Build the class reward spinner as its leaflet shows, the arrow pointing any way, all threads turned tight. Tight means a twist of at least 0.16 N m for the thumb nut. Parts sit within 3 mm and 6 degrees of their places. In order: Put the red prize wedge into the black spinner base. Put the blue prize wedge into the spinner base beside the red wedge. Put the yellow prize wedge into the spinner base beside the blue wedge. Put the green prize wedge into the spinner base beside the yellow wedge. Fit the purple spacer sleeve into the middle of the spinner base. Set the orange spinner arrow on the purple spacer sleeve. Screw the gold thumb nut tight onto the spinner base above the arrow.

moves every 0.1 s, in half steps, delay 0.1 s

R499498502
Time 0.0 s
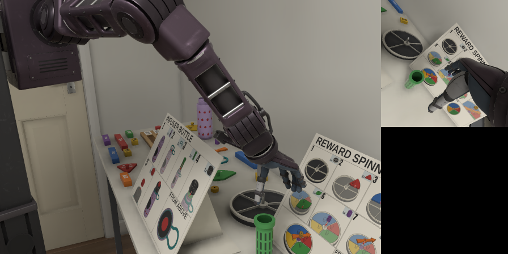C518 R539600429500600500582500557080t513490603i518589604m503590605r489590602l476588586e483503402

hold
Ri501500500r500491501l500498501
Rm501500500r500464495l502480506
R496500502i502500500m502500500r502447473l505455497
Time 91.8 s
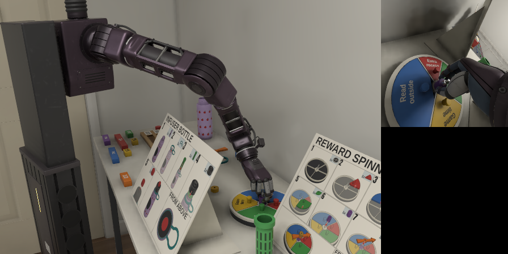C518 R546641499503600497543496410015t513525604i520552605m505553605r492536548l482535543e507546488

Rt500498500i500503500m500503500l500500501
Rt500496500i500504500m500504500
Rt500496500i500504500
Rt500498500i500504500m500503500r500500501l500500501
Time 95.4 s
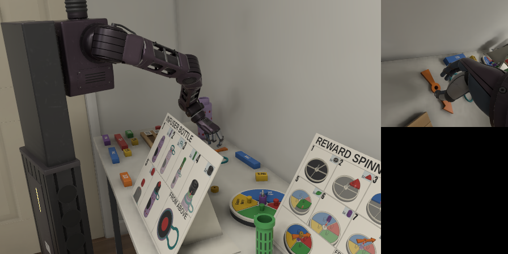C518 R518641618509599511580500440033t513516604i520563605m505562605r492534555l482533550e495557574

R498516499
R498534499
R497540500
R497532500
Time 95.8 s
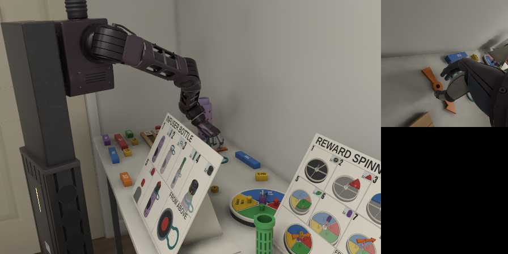C518 R518646618508599511580500440033t513516604i520563605m505562605r492534555l482533550e493559574

R497516500
hold
hold
Rt500504500i500495500m500496500
hold
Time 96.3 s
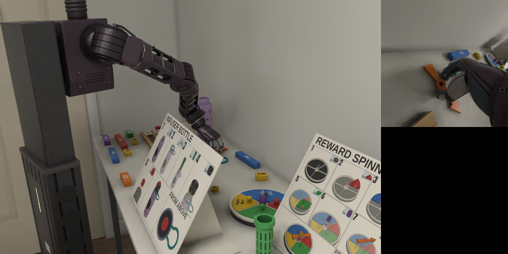C518 R518649618508599511580500440033t513516604i520563605m505562605r492534555l482533550e490563575

Ri500495500
Rt500503500i500495500m500496500
Rt500503500i500495500
Ri499495500m500496500
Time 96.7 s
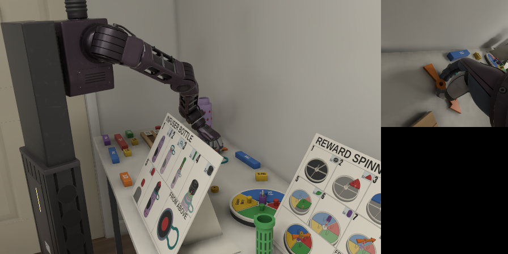C518 R518649618509599511580500440024t513520604i520557605m505558605r492534555l482533550e490563575

Rt500498501i499500500m500496501
hold
Rt500499500m500496501
Rm500495500
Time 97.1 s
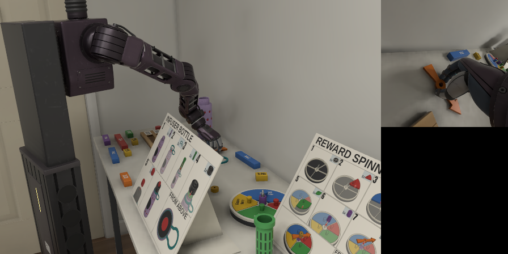C518 R518649618509599511580500440023t513519605i520555605m505554605r492534555l482533550e490563575

Rm500494500
Rt500506499i500498499m500499499
Rt501511498i500496499m500498499r500500498l500500499
Rl500500498
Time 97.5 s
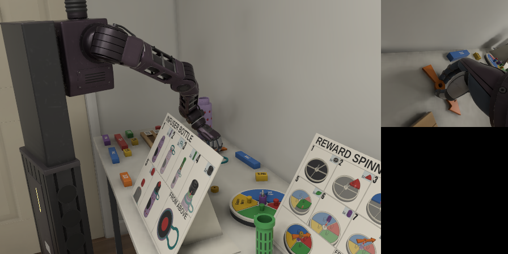C518 R518649618509599511580500440021t513519605i520554605m505552605r492534555l482533550e490563575

Rm500497499r500500498
R500496500t500507499r500500498l501500498
R500488500r500500498l501500498
R500472500t500506499r500500498
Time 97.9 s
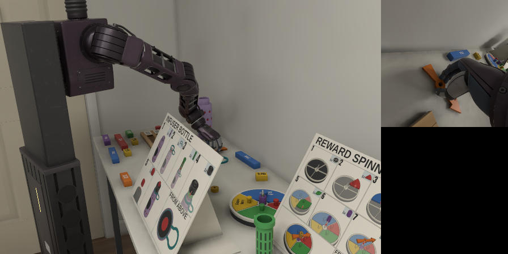C518 R518648618508599511580500440019t513521605i520554605m505553605r492534552l483533547e490563575

R497462500t500504499m500497499r500500498l500501499
R497470500r499501499
Ri499498499
Rt500505499m500498499
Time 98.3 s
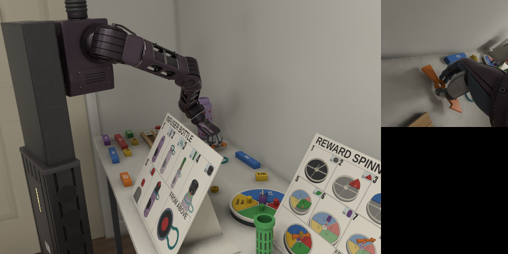C518 R518643618508599511580500440020t513521605i520554605m505552605r492535551l482534546e494559574

hold
R497498500
R497490500500498500500i500500501
R498478499500496500500t500502500
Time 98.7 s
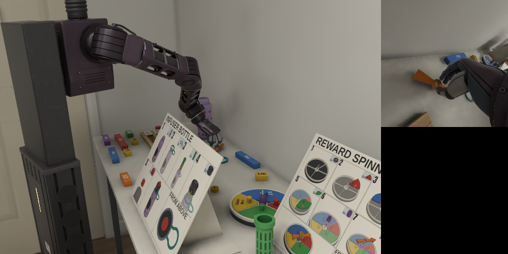C518 R518643618508599511580500440014t513525604i519552604m505551604r491535551l482534546e494558574

R500460497500490500500t500502501i501498501m500497501r500499505l500499504
R498464496500490500500t500502501i501496500
Rt500503501i500495500m500496501
R497496500500498500500t500505500i500495500m500495500
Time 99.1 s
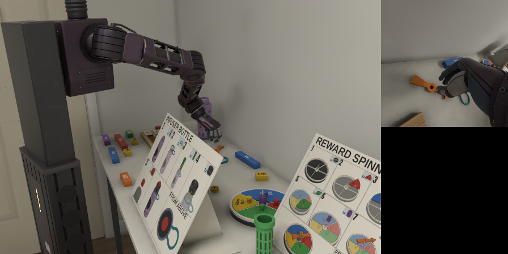C518 R518637617508599512583500445009t513527605i520550605m505548605r491534555l482533550e498553572

Rt500506500i500495500m500494500
Rt500502500i500498500m500499500
R500498500499496502500t500486500i500516500m500518500
R500498500496490502500t500484500
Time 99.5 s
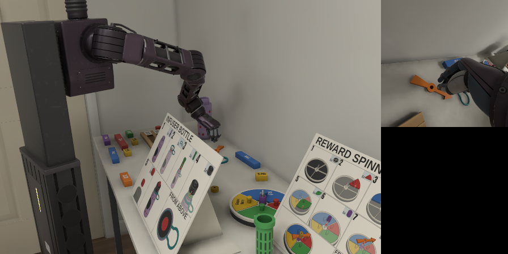C518 R518637617508599512584500445001t513531605i520546606m505544606r491534555l482533550e499553572

R503498505492480504500
R505500509486468507500
R507508511484464507500
R505516507485468506500
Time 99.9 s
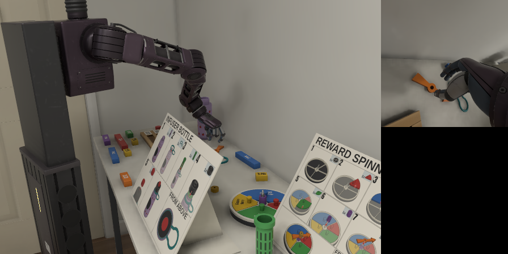C518 R519637618502600506591500459033t513517605i520562606m505562606r491534555l482533550e499552572

R502522504490478502500
R500520503
R499514502
R497506500500500500500
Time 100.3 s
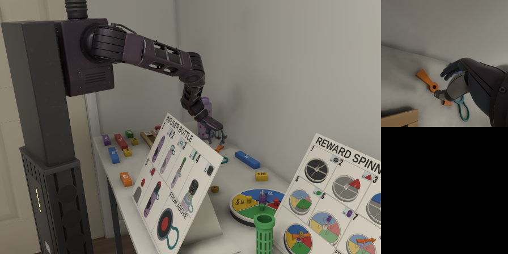C518 R520641619500600500596500471034t513516605i520562606m505562606r491534555l482533550e497555572

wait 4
R498498499
hold
hold
R498500499
hold
hold
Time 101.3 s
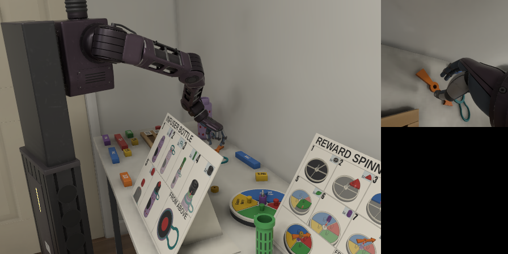C518 R520641619500600500596500471034t513516605i520562606m505562606r491534555l482533550e497555572

R497518500
R497536500
R497542500
R497532500
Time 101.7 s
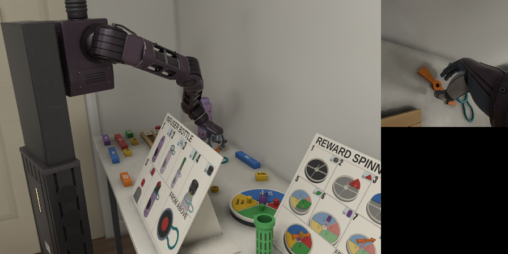C518 R520646619500600500596500471034t513516605i520562606m505562606r491534555l482533550e495558573

R497518500
R497506500
Rm500501500
Rt500506500i500494500m500494500
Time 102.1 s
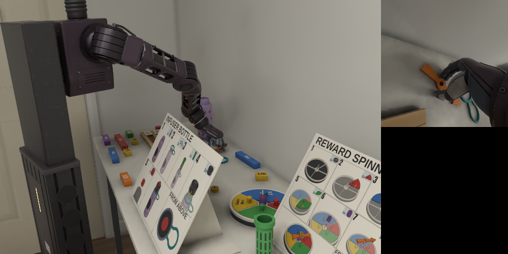C518 R520649619500600500596500472033t513516605i520562606m505562605r491534555l482533550e492562573

Rm500495500
Ri500494500m500494500
R500502497500500500500t500507500i500494500m500494500
Ri500494500m500494500
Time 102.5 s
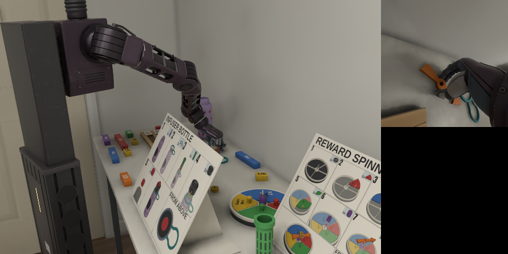C518 R520649619500600500596500472024t513519605i520556606m505556606r491534555l482533550e492562573

Rt500507500i500494500m500494500
Rt500504499i500498499m500498499
R498504499t500509498i499497499m500498499r500500499
R498502499t501511497i499496498m500497498r500500497l500500498
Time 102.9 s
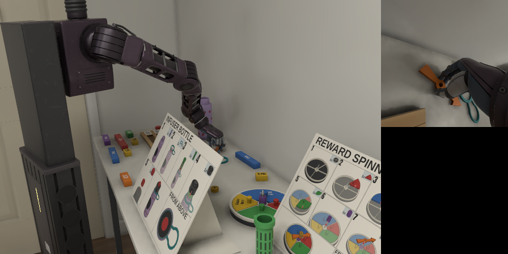C518 R520649619500600501596500472020t513520606i520553606m505552606r491534555l482533550e493562573

R498496499l501500498
R500488500t501511498i499495499l501500498
R499472502t500509498r500500498l501500498
R497462500t500507499i499495499r500500498
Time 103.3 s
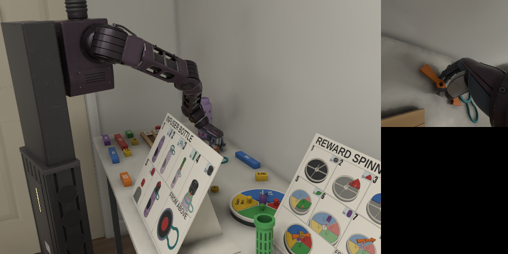C518 R520648619500600500596500472019t513522605i520553606m506553605r491534553l482533548e493561573

R498470499r500501498
R498486499l500501499
Rt501508498m500497499
hold
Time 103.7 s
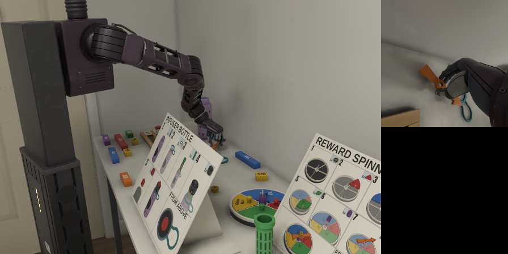C518 R520643619500600500596500472019t512521605i520553606m506553605r492535551l482533546e496557572

hold
R497484497500496500500
R495466496500492500500
R493436489501478498500
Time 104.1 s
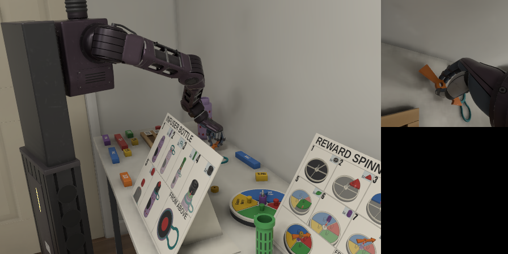C518 R520641619500600500596500473019t512521605i520553606m506553605r492535550l482534546e497557572

R490418481503462497500
R487426471504450498500
R486448470504446498500t501509498
R486476476503456500500t502510498i499495498m499496499
